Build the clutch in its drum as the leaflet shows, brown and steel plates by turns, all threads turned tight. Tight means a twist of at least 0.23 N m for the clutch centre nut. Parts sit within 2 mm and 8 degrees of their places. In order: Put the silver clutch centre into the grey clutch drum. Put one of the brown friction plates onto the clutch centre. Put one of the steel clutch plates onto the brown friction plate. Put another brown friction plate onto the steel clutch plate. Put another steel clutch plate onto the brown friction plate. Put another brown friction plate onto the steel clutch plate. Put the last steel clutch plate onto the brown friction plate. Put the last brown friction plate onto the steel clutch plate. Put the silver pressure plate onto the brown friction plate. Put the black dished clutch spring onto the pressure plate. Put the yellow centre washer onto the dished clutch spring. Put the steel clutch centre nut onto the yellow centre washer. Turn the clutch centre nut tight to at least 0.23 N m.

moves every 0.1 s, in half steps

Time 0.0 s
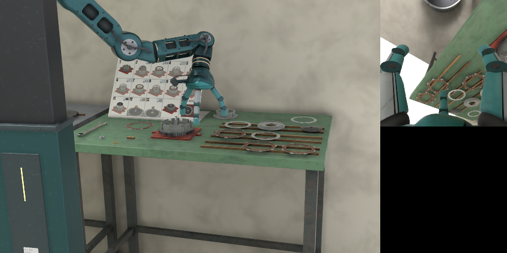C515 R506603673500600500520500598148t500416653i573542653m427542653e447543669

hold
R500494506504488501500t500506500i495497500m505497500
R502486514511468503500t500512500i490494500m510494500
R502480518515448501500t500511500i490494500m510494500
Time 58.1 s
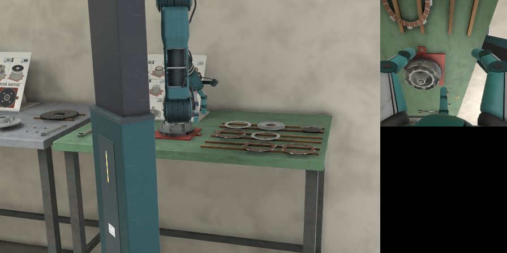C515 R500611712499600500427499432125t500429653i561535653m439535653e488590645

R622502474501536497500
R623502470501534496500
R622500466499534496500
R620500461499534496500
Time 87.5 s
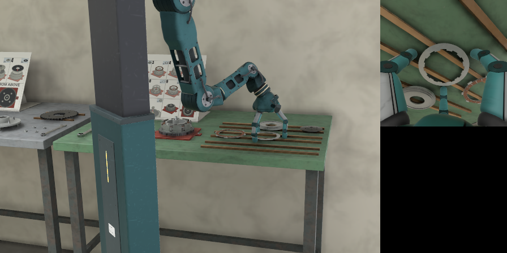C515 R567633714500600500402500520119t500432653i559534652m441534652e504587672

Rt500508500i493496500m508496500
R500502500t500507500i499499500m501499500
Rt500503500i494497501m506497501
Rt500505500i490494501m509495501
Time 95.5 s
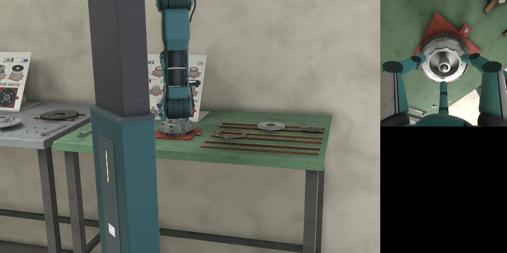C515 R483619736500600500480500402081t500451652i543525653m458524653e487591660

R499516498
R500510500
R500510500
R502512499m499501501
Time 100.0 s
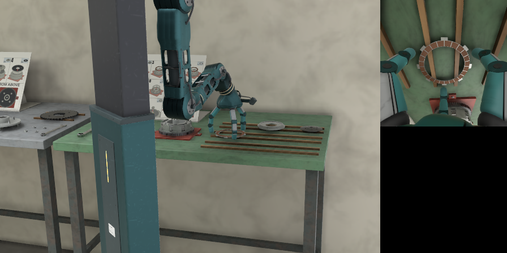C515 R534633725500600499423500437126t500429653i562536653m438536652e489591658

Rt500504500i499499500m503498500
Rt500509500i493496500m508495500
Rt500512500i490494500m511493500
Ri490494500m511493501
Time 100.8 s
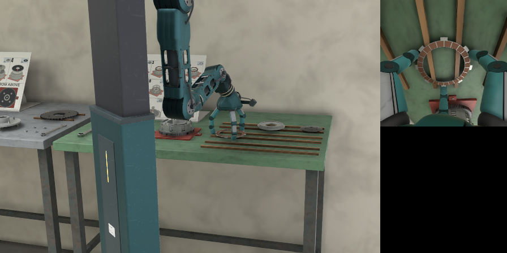C515 R534633725500600500423500437111t500435653i555532652m446531652e489591658

R500504500t500507500i487492500m514492500
R500502500t500509500i485491500m516491500
R500500500
R502496499
R502490499
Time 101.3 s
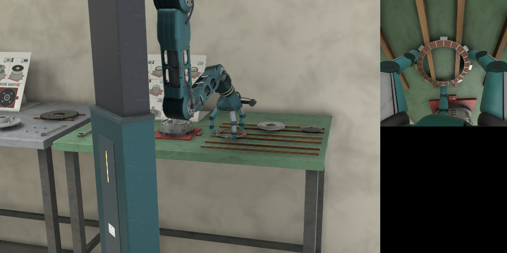C515 R534633725500600500423500437107t500437653i554531652m448530653e489591658

R500472500
R496450501
R482430504500498500500
R461422509
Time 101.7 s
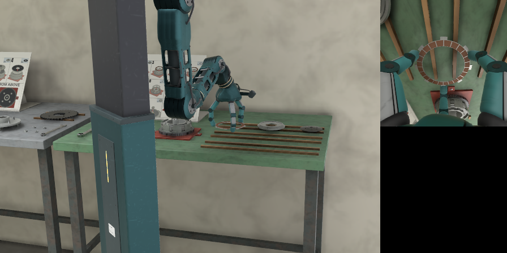C515 R533623725500600500423500436107t500437653i554531652m448530653e490591660

R427440516500498500500
R399466521498496501500
R387486522
R384496524501498502500
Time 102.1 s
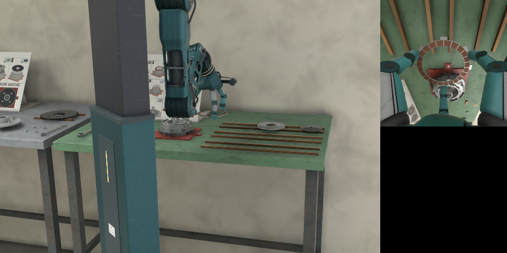C515 R513614729501600500424501435107t500437653i554531652m448530653e488590662

R390500524501496502500
R397502521
R413502518499498503500
R429504515
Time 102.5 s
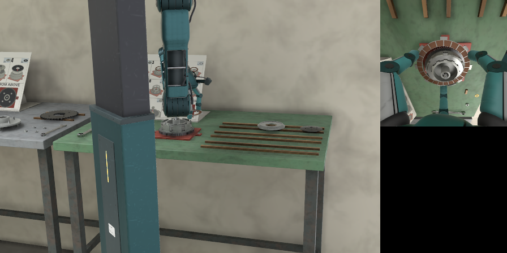C515 R491614734501600500426501433107t500437653i554531652m448530653e486590665

R446504514501498502500
R463506508
R480504502
R494502500
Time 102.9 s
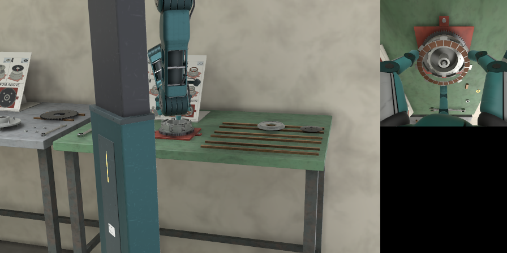C515 R482615735500600500426501433107t500437653i554531652m448530653e484590668

hold
hold
R500504500500498500500
R498510501500496500500
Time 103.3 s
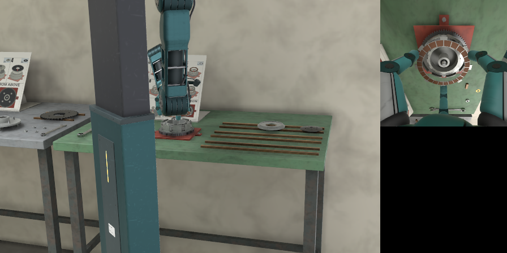C515 R482615736500600500427500432107t500437653i554531652m448530653e484590667

R497522499
R499532498
R502524499
hold
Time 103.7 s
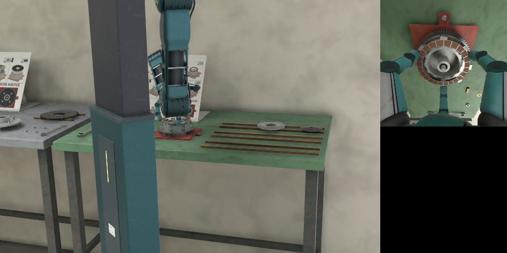C515 R482621735500600500427500431107t500437653i554531652m448530653e485590665

R500500500
hold
Rt500506500i489494500m511494500
Rt500502500i496498500m504498500
Rt500499500i501500500m499500500
Rt500499500i501501500m499501500
Rt500498500i501501500m499501500
Rt500498500i502501500m498501500
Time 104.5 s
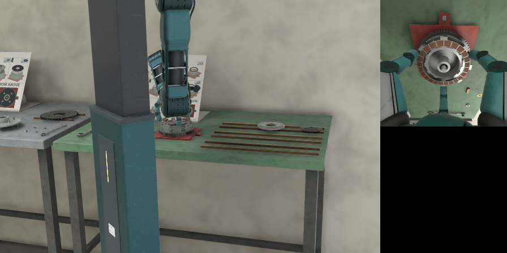C515 R482621735500600500427500431111t500435653i556532652m446531652e485590665

Rt500495500i505503500m494503500
Rt500492500i509505500m490506500
Rt500486499i511506500m489507500
Rt500488500i510506501m490506501
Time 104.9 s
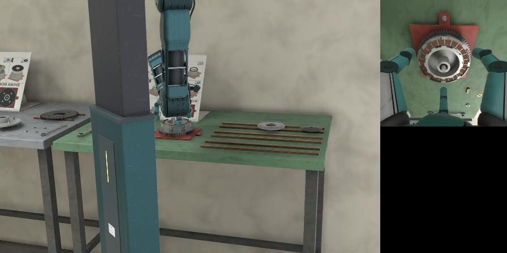C515 R482621735500600500427500431131t500426653i564537652m437537653e485590665

Ri507504500m492505500
Rt500497501i505503500m494503500
R502496499500502500500t500506500i497498499m503498499
R509476501500506500500t500511499i491495500m509495500
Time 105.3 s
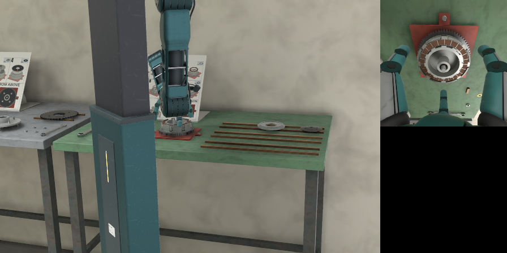C515 R482620735500600500427500432146t500419654i571541653m429541653e485590665

R522460503500510500500t500512499i490494500m510495500
R558462508500520500500t500504500i499500500m500500501
R592474512498528501500t500504501i491495502m508495502
R611486516498532501500t500495500i498499500m502499500
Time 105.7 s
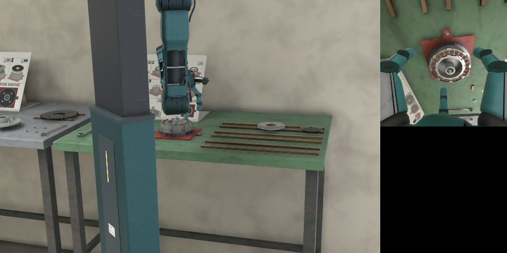C515 R494613737499600500418500443127t500429653i563536653m437537654e486589671

R619496516499534498500t500500499i497498499m501500498
R621500515499536498500t500502499i500500499m499500498
R621500515499536498500t500504500i497498500m503499500
R621500517501536497500t500514501i482490501m518490501
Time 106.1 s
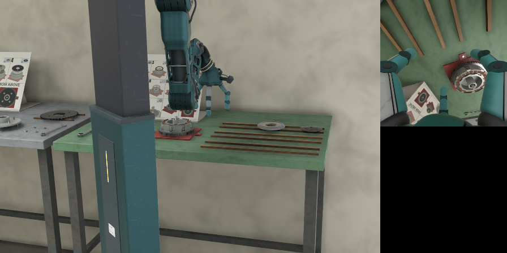C515 R520612740499600500406499466121t500431653i559534653m440535653e492587679

R621500517501534497500t500501500i501500500m501499500
R621500517499534498500
R621500517499536498500i509505499
R621500517501536497500
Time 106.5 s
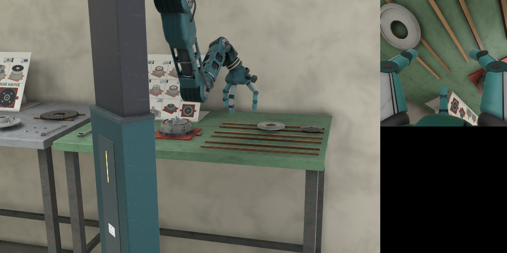C515 R547612744499600500400499492117t500432653i558533653m442533653e503582689

R619502516501534497500
R613506516499532498500
R600514515499530498500
R575528511501526497500
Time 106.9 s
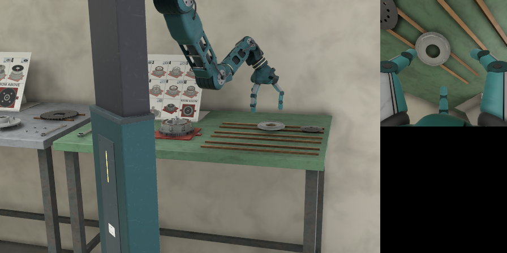C515 R571614747499600499401499517119t500432653i559534653m441534653e517573698

R547542508501518497500
R520544504
R504536501501502497500
R498520501
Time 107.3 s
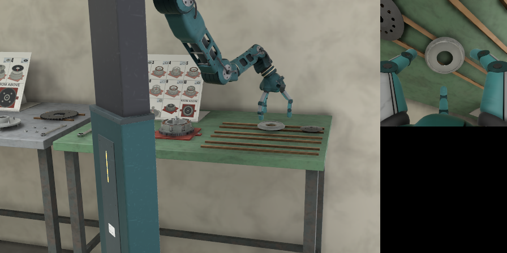C515 R578622747499600500403500525119t500432653i559534653m441534653e521570700

R498508501
hold
hold
R499522496500496500500
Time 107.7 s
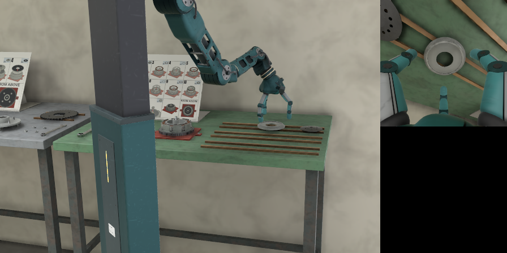C515 R578623748500600500403500525119t500432653i559534653m441534653e520571699

R497546492500492500500
R499550492500492500500
R501538496
R500522500
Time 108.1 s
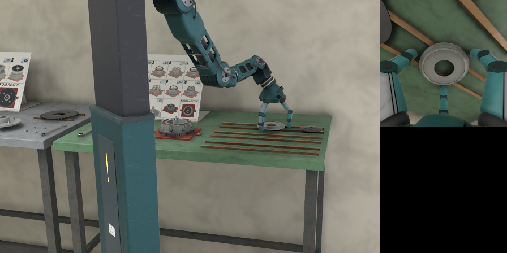C515 R577633746500600500402500520119t500432653i559534653m441534653e520572698

Rt500505500i498499500m502499500
Rt500508500i493496500m507496500
Rt500506500i489494500m510494500
Rt500506500m504497500
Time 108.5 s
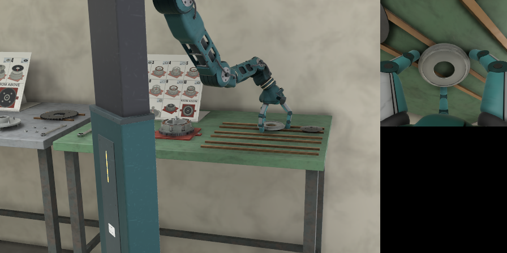C515 R577633746500600500402500520109t500438653i555532652m446531652e520572698

Rt500506500i495497500m505497500
Rt500497500
Rt500499501i492496501m508495501
Rt500504500i487493500m512493500
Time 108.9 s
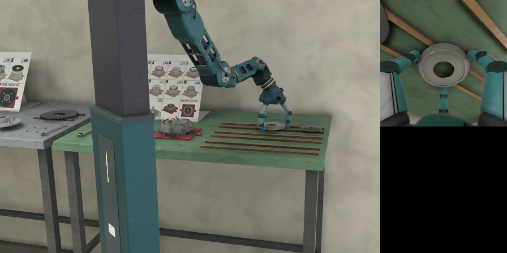C515 R577633746500600500402500520105t500438653i553531652m448530652e520572698

Rt500506500m513493500
R499502498t500509499i485491499m514492499
R499498498t500509500m514492499
R500496500i486492500
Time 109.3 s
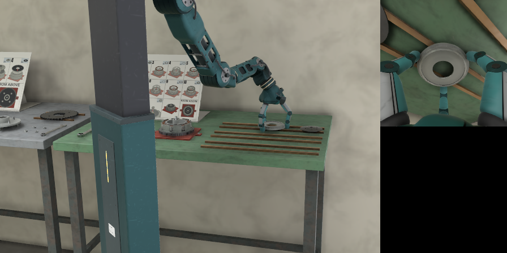C515 R577633746500600500402500520101t500439653i551529652m450529652e520572697

R500488500
R500468500
R496450499500498500500
R480430498500488500500
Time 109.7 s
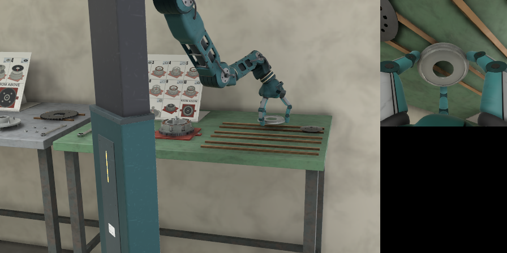C515 R576625746500600500402500519101t500439653i551529652m450529652e519573697

R456420495498478501500
R423438492498472501500
R395466488500468500500
R381488484500466500500
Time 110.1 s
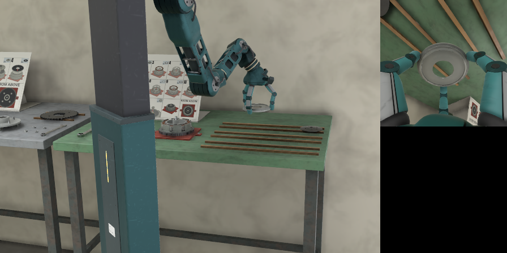C515 R558614744501600501400501497101t500439653i551529652m450529652e510579692

R377496484498466501500
R379500485499466503500
R379502485499468503500
R379502485499468503500
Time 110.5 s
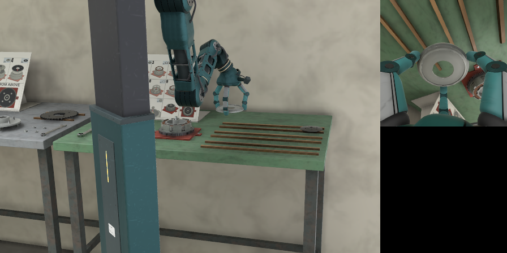C515 R532614741501600500404501472101t500439653i551529652m450529652e497586682

R379502485499466503500
R379500485499468503500
R379500485501468502500
R384502486501468502500
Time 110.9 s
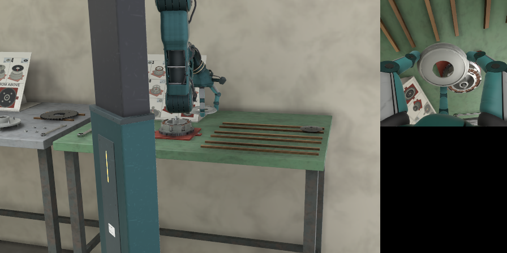C515 R506614738501600500414501450101t500439653i551529652m450529652e489589673

R393502487499472503500
R408502490499476503500
R425504491499480503500
R443506494501484502500
